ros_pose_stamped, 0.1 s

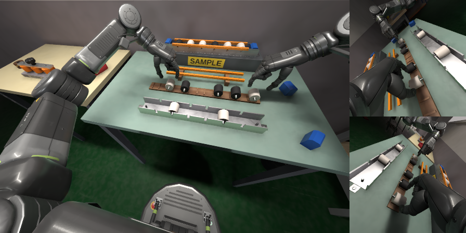R 580 -205 76, 0 10 -100, -1 100 10, 36, tips 15 11 125, 15 82 126, 6 43 74, -10 40 66, -21 39 59. L 579 158 76, 0 -10 -99, 0 99 -10, 36, tips 15 -11 124, 15 -81 125, 6 -43 74, -10 -40 66, -21 -39 59. Base. Camera 163 19 388, 55 17 -82, 23 -97 -4
right_pose: {position: {x: 0.5801, y: -0.2050, z: 0.0758}, orientation: {x: 0.004, y: -0.999, z: -0.048, w: 0.001}}
right_gripper: {position: 0.0363}
right_thumb: {thumb_x: 0.0153, thumb_y: 0.0112, thumb_z: 0.1246}
right_index: {index_x: 0.0149, index_y: 0.0816, index_z: 0.1256}
right_middle: {middle_x: 0.0063, middle_y: 0.0434, middle_z: 0.0739}
right_ring: {ring_x: -0.0098, ring_y: 0.0402, ring_z: 0.0659}
right_little: {little_x: -0.0214, little_y: 0.0386, little_z: 0.0593}
left_pose: {position: {x: 0.5787, y: 0.1581, z: 0.0759}, orientation: {x: -0.002, y: 0.999, z: -0.050, w: 0.001}}
left_gripper: {position: 0.0360}
left_thumb: {thumb_x: 0.0147, thumb_y: -0.0114, thumb_z: 0.1245}
left_index: {index_x: 0.0151, index_y: -0.0814, index_z: 0.1254}
left_middle: {middle_x: 0.0065, middle_y: -0.0433, middle_z: 0.0738}
left_ring: {ring_x: -0.0098, ring_y: -0.0404, ring_z: 0.0657}
left_little: {little_x: -0.0214, little_y: -0.0390, little_z: 0.0595}
base: {forward: 0.0000, left: 0.0000, turn_left: 0.000}

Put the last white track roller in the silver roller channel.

right_pose: {position: {x: 0.5802, y: -0.2054, z: 0.0686}, orientation: {x: 0.000, y: -0.999, z: -0.048, w: 0.001}}
right_gripper: {position: 0.0311}
right_thumb: {thumb_x: 0.0153, thumb_y: 0.0162, thumb_z: 0.1246}
right_index: {index_x: 0.0149, index_y: 0.0766, index_z: 0.1256}
right_middle: {middle_x: 0.0063, middle_y: 0.0434, middle_z: 0.0740}
right_ring: {ring_x: -0.0099, ring_y: 0.0402, ring_z: 0.0654}
right_little: {little_x: -0.0207, little_y: 0.0388, little_z: 0.0589}
left_pose: {position: {x: 0.5789, y: 0.1577, z: 0.0687}, orientation: {x: -0.003, y: 0.999, z: -0.050, w: 0.000}}
left_gripper: {position: 0.0308}
left_thumb: {thumb_x: 0.0148, thumb_y: -0.0164, thumb_z: 0.1245}
left_index: {index_x: 0.0151, index_y: -0.0764, index_z: 0.1254}
left_middle: {middle_x: 0.0065, middle_y: -0.0434, middle_z: 0.0739}
left_little: {little_x: -0.0213, little_y: -0.0390, little_z: 0.0590}
base: {forward: 0.0000, left: -0.0001, turn_left: 0.000}
